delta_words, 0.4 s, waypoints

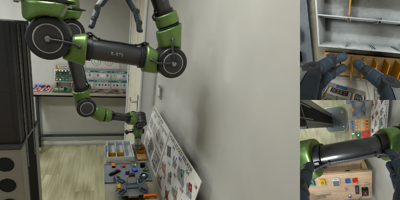R -104 7 773, 0 100 0, 98 0 19, 126, tips 0 -75 146, 12 74 147, -12 74 147. L -29 763 1386, 0 100 -2, -19 2 98, 10, tips 0 14 145, 12 -13 147, -12 -13 146. Base. Camera 1625, 2 30 95, 100 -8 0

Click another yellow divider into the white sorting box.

R left 2 near 1 tipaway 0 L right 32 up 2 away 8 tipaway 1 open 1t500500501i500500500m500500500 B500500500
